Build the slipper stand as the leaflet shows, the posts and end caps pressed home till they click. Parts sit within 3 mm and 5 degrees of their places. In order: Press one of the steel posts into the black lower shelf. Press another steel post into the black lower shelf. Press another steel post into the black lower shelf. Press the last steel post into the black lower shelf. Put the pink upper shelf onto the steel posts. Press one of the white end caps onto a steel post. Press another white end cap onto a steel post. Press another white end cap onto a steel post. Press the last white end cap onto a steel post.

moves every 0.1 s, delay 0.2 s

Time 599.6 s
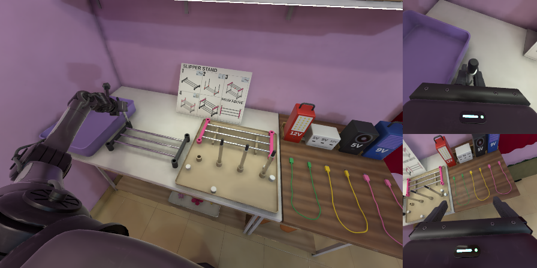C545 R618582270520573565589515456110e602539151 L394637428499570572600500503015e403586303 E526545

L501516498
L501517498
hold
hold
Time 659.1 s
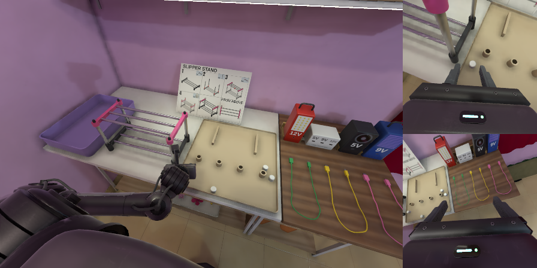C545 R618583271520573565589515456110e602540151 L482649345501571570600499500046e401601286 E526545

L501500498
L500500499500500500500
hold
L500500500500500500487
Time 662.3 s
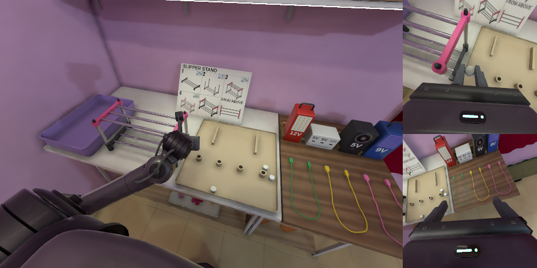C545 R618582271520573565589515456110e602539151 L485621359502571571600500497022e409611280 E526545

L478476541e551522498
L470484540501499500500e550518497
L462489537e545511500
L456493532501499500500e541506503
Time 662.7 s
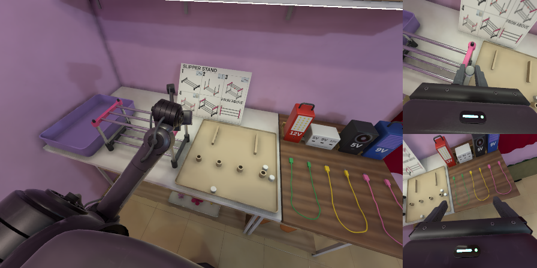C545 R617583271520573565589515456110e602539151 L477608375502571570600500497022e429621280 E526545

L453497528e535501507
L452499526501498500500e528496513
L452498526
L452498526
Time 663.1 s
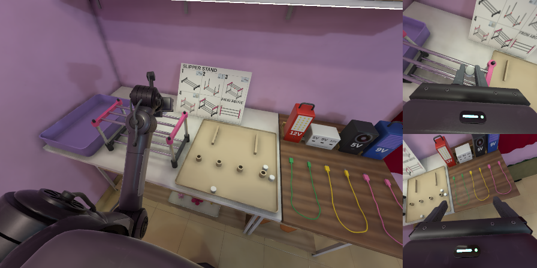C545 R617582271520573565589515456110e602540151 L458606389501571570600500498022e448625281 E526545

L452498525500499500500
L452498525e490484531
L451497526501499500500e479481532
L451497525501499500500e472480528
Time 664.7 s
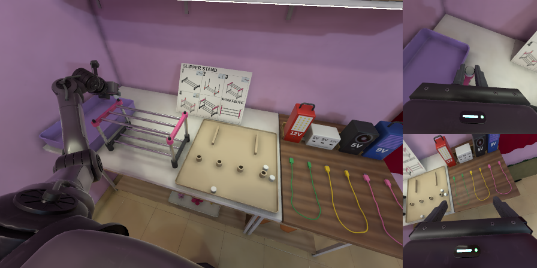C545 R618582270520573565589515456110e602539151 L394612425498571571600500503022e417596307 E526545

hold
hold
hold
L502498498
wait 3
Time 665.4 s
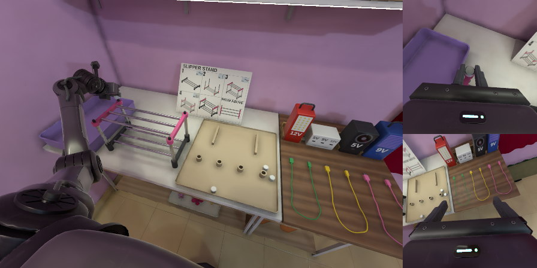C545 R618582270520573565589515456110e602540151 L394612425498571571600500503022e417597307 E526545

L500502499
L500506499
L500510498
L500514498
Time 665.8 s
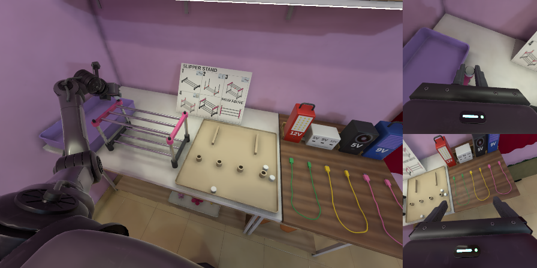C545 R618582270520573565589515456110e602539151 L395613425498571571600500503022e417597307 E526545

L500515499
L500516498
L501517499
hold
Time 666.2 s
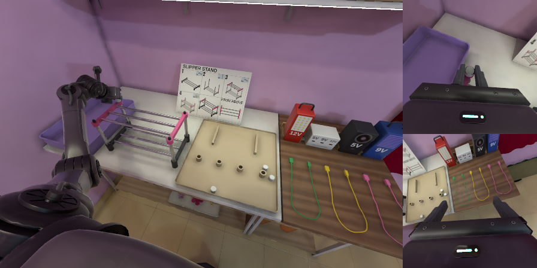C545 R618582271520573565589515456110e602540151 L394616425498570572600500503022e416598305 E526545

L500517499
hold
L500515499
L500508499
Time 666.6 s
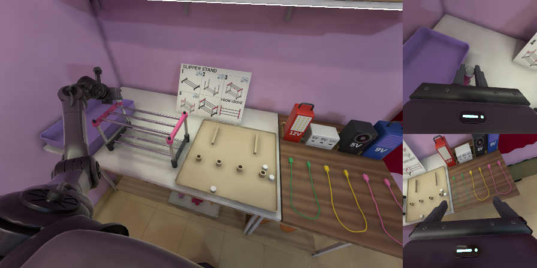C545 R618583271520573565589515456110e602540152 L394616426497568573600500503022e416599306 E526545

L500501499497500499524
L500500499
L500499498
L500499498499500501500
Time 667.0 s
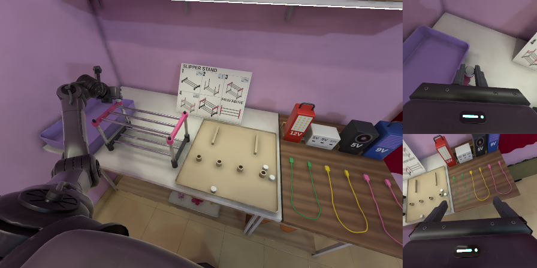C545 R618582271520573565589515456110e602540151 L395616425498570572600500503022e416598305 E526545

hold
hold
hold
hold
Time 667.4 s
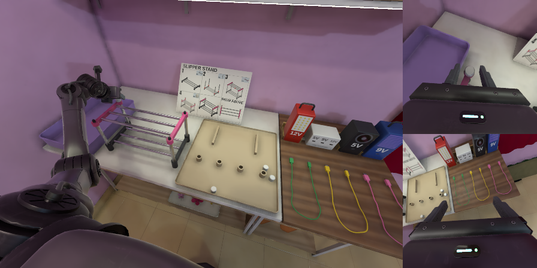C545 R618582270520573565589515456110e602540151 L395616425497571571600500503046e416598305 E526545

hold
Le491493499
Le483488497
Le481487496
Le482486497
Le483485497
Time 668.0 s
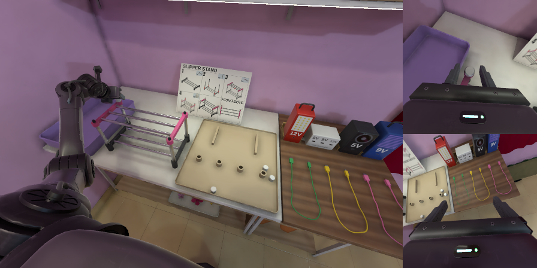C545 R618582270520573565589515456110e602539151 L395616425497571571600501503046e413596304 E526545

Le484484497
Le485483498
Le486483498
Le487483498
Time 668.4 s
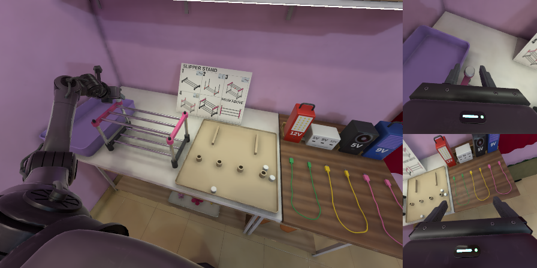C545 R618582271520573565589515456110e602539151 L395616425497571571600501504046e405589302 E526545

Le489482499
Le490482499
Le491482499
Le492482500
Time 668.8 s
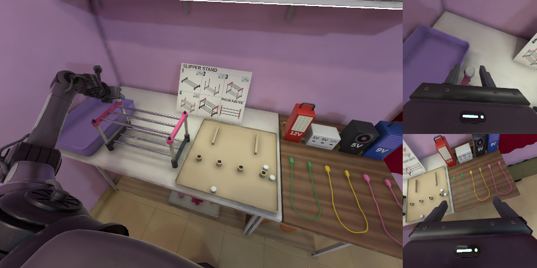C545 R618582271520573565589515456110e602540151 L395616425497571571600501504046e399581301 E526545

Le493483499
Le495484501
Le496485501
Le497487501
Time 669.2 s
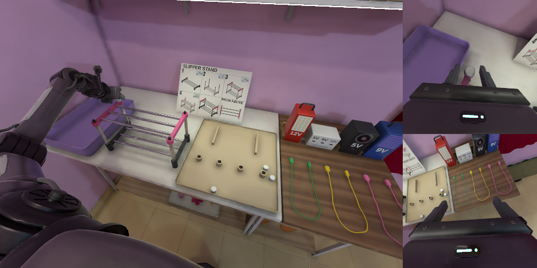C545 R618582270520573565589515456110e602540151 L395616425497571571600500504046e395573300 E526545

L500495494
L500488487
L502480477
L507474467501502500500
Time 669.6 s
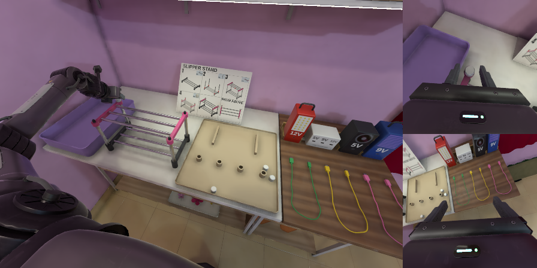C545 R618582270520573565589515456110e602540151 L395615424497571571600501504046e392567299 E526545

L517479460500505500500e487429472
L528491455499509500500e495442472
L531498454500511499500e498456472
L531502454499512500500
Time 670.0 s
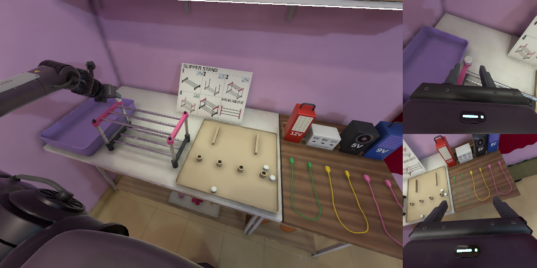C545 R618582270520573565589515456110e602540151 L398607411499570571600501500046e386543289 E526545

L532503455500512500500
L533503456500512500500
L534503457500512500500
L534505459500513500500
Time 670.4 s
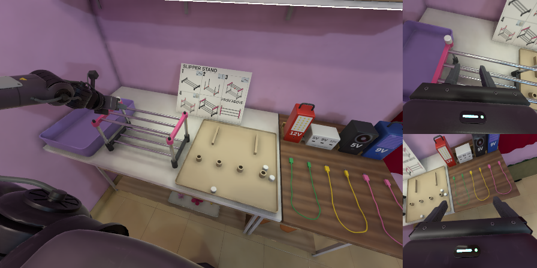C545 R618583271520573565589515456110e602540151 L412608391511571570599501483046e385526277 E526545

L533507462500515500500
L532509465500516500500
L531510468500517500500
L530511469500518500500
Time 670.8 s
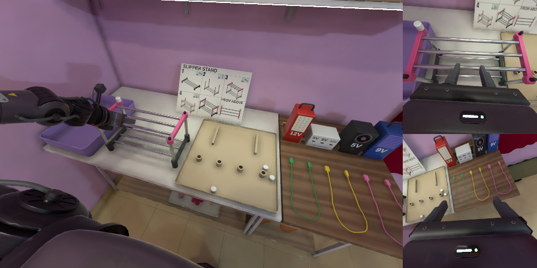C545 R618583271520573565589515456110e602540152 L427610373525571566593501464046e386519268 E526545

L530512468500518500500
L531513469500518500500
L532514470500518500500
L532515472499518500500
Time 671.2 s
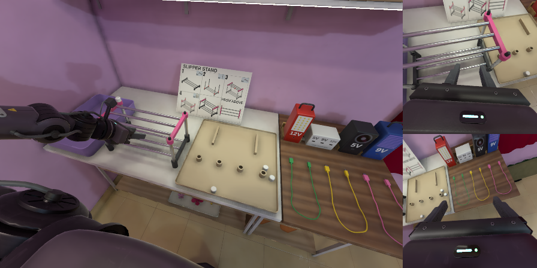C545 R618583271520573565589515456110e602540151 L441616359541571557580501441046e387517267 E526545

L533516473499518500500
L533517475500517500500
L534517477500517500500
L534517479500518500500
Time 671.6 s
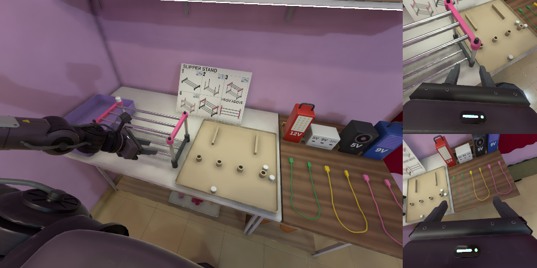C545 R618583271520573565589515456110e602540152 L455623346555572543561501421046e386519271 E526545

L534518482500518500500
L535519484500517500500
L536519485499517501500
L535520487499517501500
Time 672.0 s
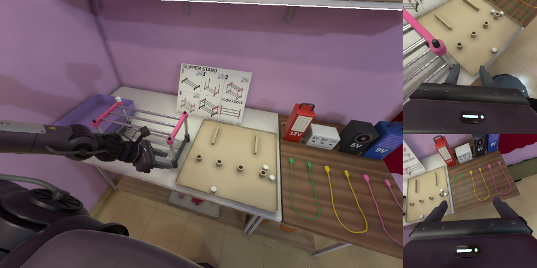C545 R618583271520573565589515456110e602540151 L471631337564572527537501407046e385529281 E526545

L536520488500518500500
L536520489500518500500
L536520489500517500500
L535519490500516501500
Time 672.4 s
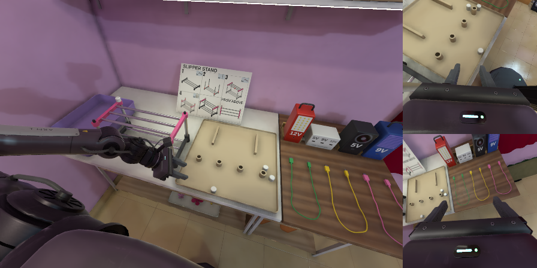C545 R618583271520573565589515456110e602540151 L487640331569572508511500401046e385550291 E526545

L529515491500514501500
L521511493500510500500
L512507495500506500500
L504502497
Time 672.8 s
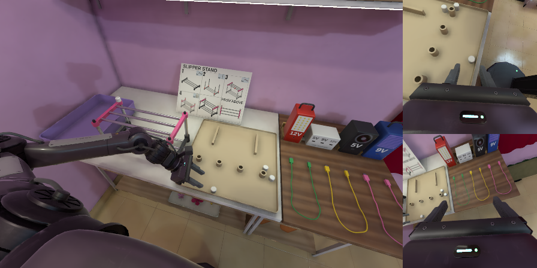C545 R618583271520573565589515456110e602540151 L502649327568573491486500401046e393574298 E526545

hold
hold
hold
hold
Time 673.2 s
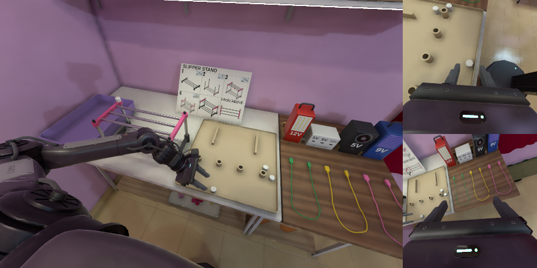C545 R617583271520573565589515456110e602540151 L505650326567573487481500402046e396578300 E526545

hold
L499500501
L498500501
hold
L499500499
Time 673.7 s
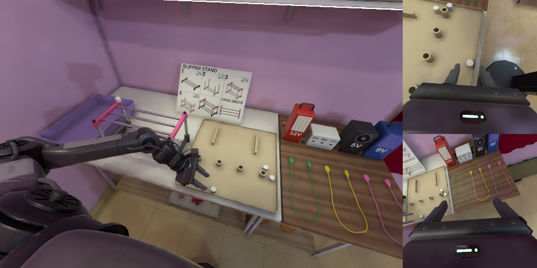C545 R618583271520573565589515456110e602540151 L505651326567573487481500402046e396578300 E526545

hold
L501501499500500500492
L505505498
L510510497500501500500e509509506
L514515496
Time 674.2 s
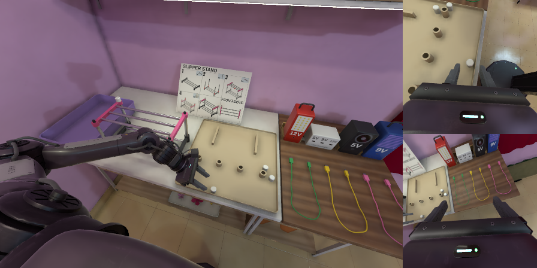C545 R618583271520573565589515456110e602540151 L505651326567573487481500402046e396579300 E526545

L517517496
L515516496
L511511497
L505506497
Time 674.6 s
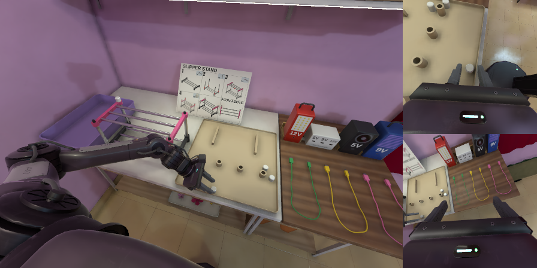C545 R618582271520573565589515456110e602540151 L512658325567573486480500402038e401584302 E526545

hold
hold
hold
L499499500500501500462
hold
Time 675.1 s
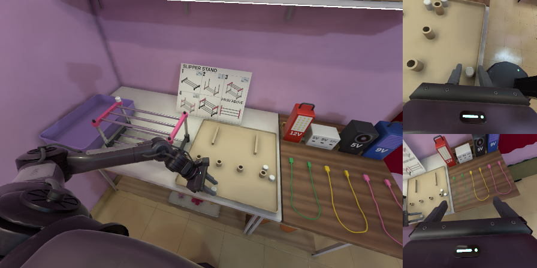C545 R617582271520573565589515456110e602540151 L514661324567573486480500402038e403587303 E526545

L500499499
hold
hold
hold
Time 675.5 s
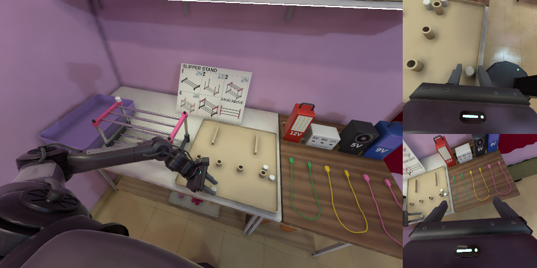C545 R618582271520573565589515456110e602540151 L514661324567573486479500402031e403587303 E526545

hold
hold
L499489500
L498477500500499500500
L491468501500498500500
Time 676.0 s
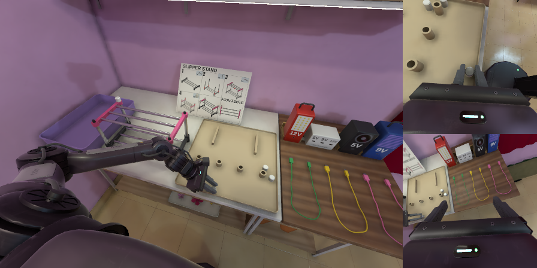C545 R618582271520573565589515456110e602540151 L514660324567573485479500402022e403587303 E526545

L482465501500496500500
L475472503500490500500
L471482504500485500500
L467486505500483499500
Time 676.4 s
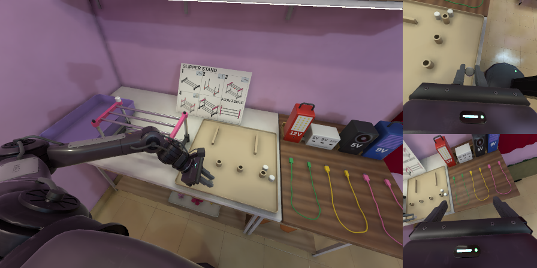C545 R617583271520573565589515456110e602540151 L509646325568573490485500401022e398579302 E526545

L462487507500482499500
L459487508500482500500
L458486508500482500500
L455485510500482500500
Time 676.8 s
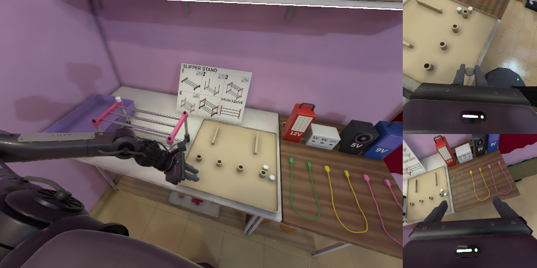C545 R618582271520573565589515456110e602540151 L494640328568573508512500401022e387559294 E526545

L453484513500482500500
L457485515501483499500
L462487515501483499500
L466489515500482500500e502481482
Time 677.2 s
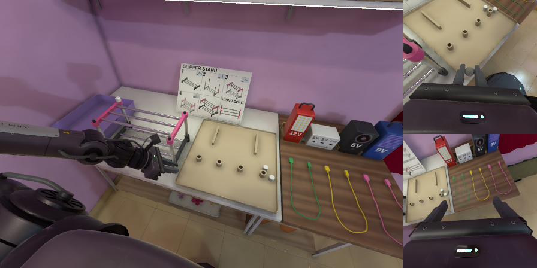C545 R618582271520573565589515456110e602540151 L474633334563573527539500408022e385532284 E526545

L468490516500482500500
L467489518500482500500
L465487520500482500500
L463487521500482501500
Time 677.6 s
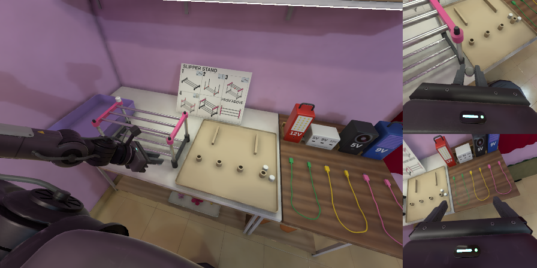C545 R618583271520573565589515456110e602540151 L459628341554573543562500422022e387521276 E526545

L462487522500482501500
L462487522500483500500
L461487522500482500500
L461487522500482500500
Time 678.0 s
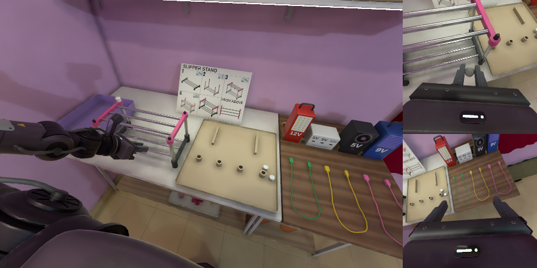C545 R618583271520573565589515456110e602540152 L442623351540573555581500442022e388515270 E526545

L461486521501482500500
L461486521501482500500
L461486521500482500500
L461486521500482501500
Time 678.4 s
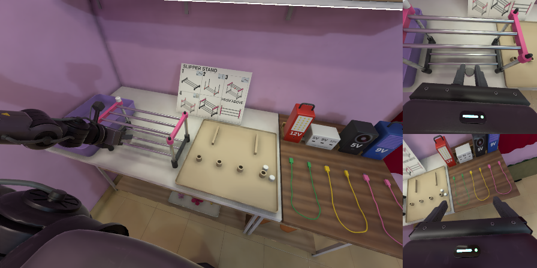C545 R618583271520573565589515456110e602540151 L425617361523573565594500467022e389513266 E526545

L461487520500482501500
L462487519500482500500
L462486519500482500500
L461486519500482500500
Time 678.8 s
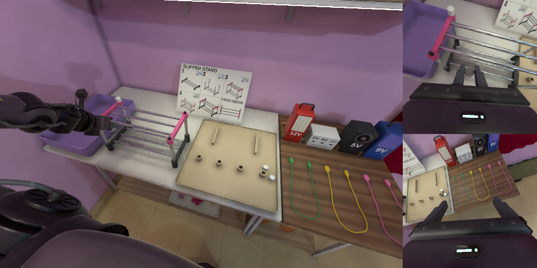C545 R618583271520573565589515456110e602540151 L407611371504573568600500494022e390512266 E526545

L462487519500483500500
L466488517500483501500
L471491513500484501500
L478498509500489500500
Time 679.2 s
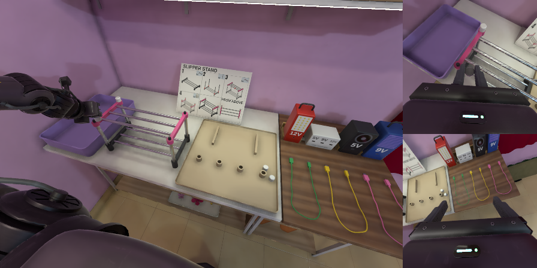C545 R618582271520573565589515456110e602540151 L392606379488573567598499518022e389514269 E526545

L486505507501495500500
L492512503
L497515500
L500510499500500500500
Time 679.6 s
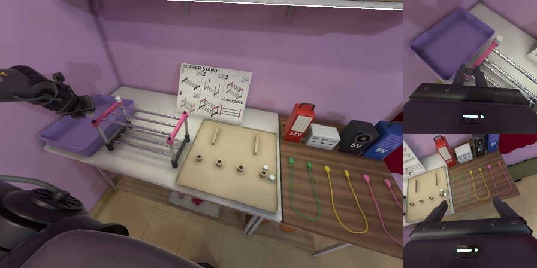C545 R618582271520573565589515456110e602540151 L382606384477573565594500534022e389517274 E526545

hold
hold
hold
hold
hold
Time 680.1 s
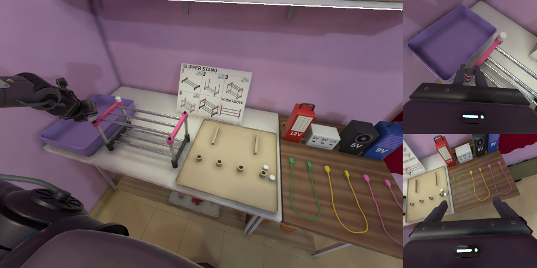C545 R618582271520573565589515456110e602540151 L381610384477573564594500534022e388519276 E526545

L501498498
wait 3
L500502499
L500506499
L500511499
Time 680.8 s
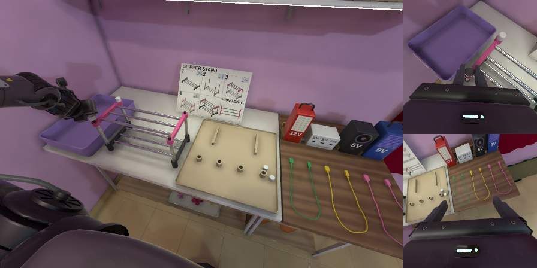C545 R618582271520573565589515456110e602540151 L382610384477573564594500534022e388519276 E526545

L500514499
L500515499
L500517498
L500518498
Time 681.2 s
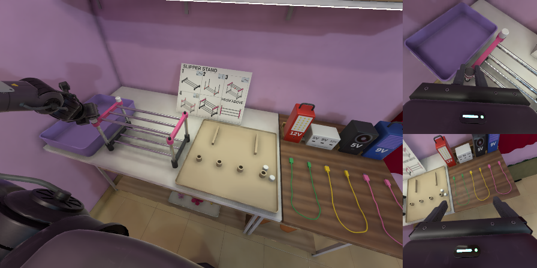C545 R618582271520573565589515456110e602540151 L382614385477572565594500534022e388521277 E526545

hold
hold
hold
L500509498
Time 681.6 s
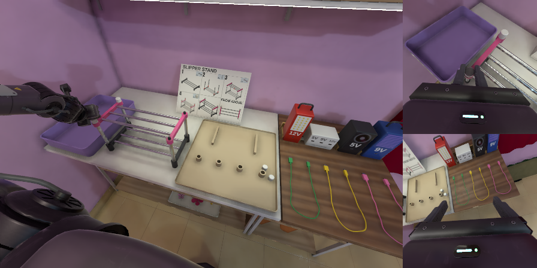C545 R618583271520573565589515456110e602540153 L381614386475570567594500535022e387522279 E526545

L500502498496500499524
L500501499
L500500499
hold
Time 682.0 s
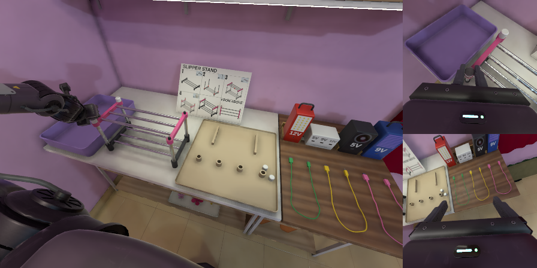C545 R618583271520573565589515456110e602540152 L382614385476572565594500535022e387521278 E526545

hold
hold
hold
hold
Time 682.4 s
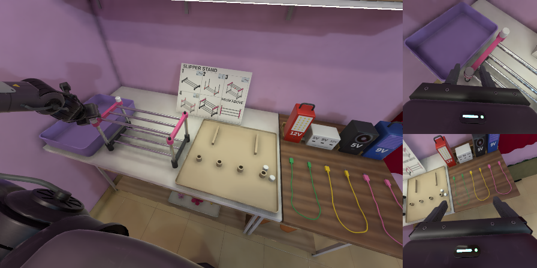C545 R618582271520573565589515456110e602540151 L382614384476573564594500535046e388521277 E526545

L502492492
L506484484
L515477478501501500500
L525476477500503500500
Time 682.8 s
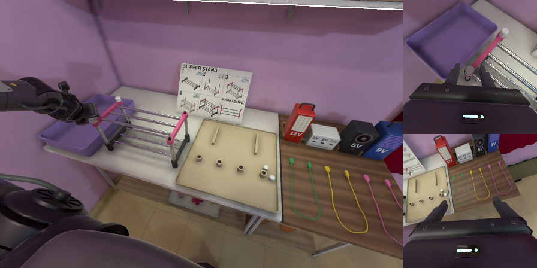C545 R618582271520573565589515456110e602540151 L383612382476573564594500535046e388520276 E526545

L536486483500508500500
L546497492500513500500
L552503497500515499500
L555504497500515499500
